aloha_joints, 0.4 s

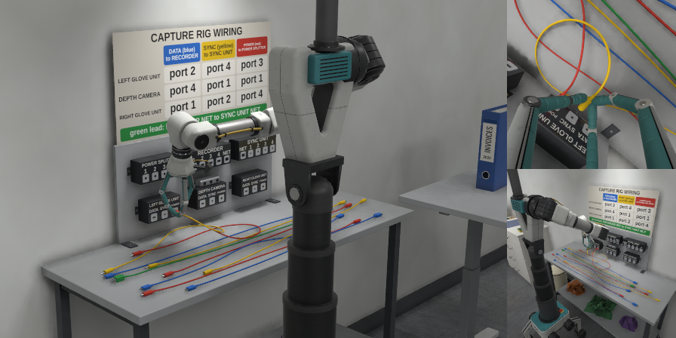R joints 57 23 -87 104 44 -91 -19, 546 -18 97, 23 -10 -97, -15 98 -14, 4, tips 0 -14 198, 5 4 196, -4 4 197. Torso joints 485. Base. Camera -1193 1428 843, 68 -69 -26, -71 -70 1
[0.995, 0.401, -1.516, 1.812, 0.769, -1.593, -0.330, 0.03, 0.000, -0.014, 0.198, 0.005, 0.004, 0.196, -0.004, 0.004, 0.197, 0.485, 0.000, 0.000, 0.000]

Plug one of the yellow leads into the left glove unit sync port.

[0.994, 0.382, -1.523, 1.740, 0.761, -1.540, -0.378, 0.07, 0.001, 0.004, 0.192, -0.013, -0.007, 0.187, 0.015, -0.012, 0.186, 0.485, 0.000, 0.000, 0.000]
